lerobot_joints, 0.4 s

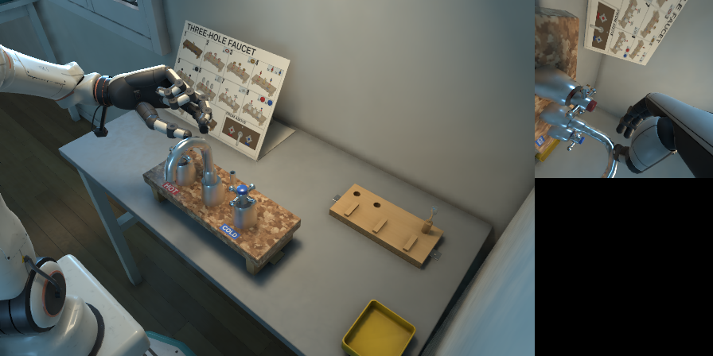R joints -44 6 121 -118 117 6, 483 41 273, -7 -99 -15, 100 -7 3, 23, tips 22 46 175, 33 90 178, 9 90 177, -14 57 93, -30 55 83. Torso joints 392. Base. Camera 86 -519 777, 54 47 -70, 66 -76 -1
{"j1.pos": -44.3, "j2.pos": 6.2, "j3.pos": 120.8, "j4.pos": -117.7, "j5.pos": 116.9, "j6.pos": 5.6, "grip.pos": 17, "thumb_x.pos": 21.7, "thumb_y.pos": 46.2, "thumb_z.pos": 175.3, "index_x.pos": 33.1, "index_y.pos": 90.0, "index_z.pos": 177.6, "middle_x.pos": 9.0, "middle_y.pos": 90.5, "middle_z.pos": 176.8, "ring_x.pos": -13.8, "ring_y.pos": 57.1, "ring_z.pos": 92.7, "little_x.pos": -30.2, "little_y.pos": 55.5, "little_z.pos": 83.5, "t1.pos": 392.2, "forward.pos": 0.0, "left.pos": 0.0, "turn_left.pos": 0.0}

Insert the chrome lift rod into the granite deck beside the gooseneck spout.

{"j1.pos": -35.7, "j2.pos": -0.1, "j3.pos": 114.1, "j4.pos": -109.6, "j5.pos": 108.0, "j6.pos": 2.9, "grip.pos": 21, "thumb_x.pos": 21.6, "thumb_y.pos": 41.6, "thumb_z.pos": 176.5, "index_x.pos": 34.0, "index_y.pos": 91.4, "index_z.pos": 177.6, "middle_x.pos": 9.0, "middle_y.pos": 91.6, "middle_z.pos": 177.9, "ring_x.pos": -13.7, "ring_y.pos": 57.0, "ring_z.pos": 93.5, "little_x.pos": -29.9, "little_y.pos": 55.6, "little_z.pos": 83.4, "t1.pos": 392.1, "forward.pos": -0.1, "left.pos": 0.0, "turn_left.pos": 0.0}
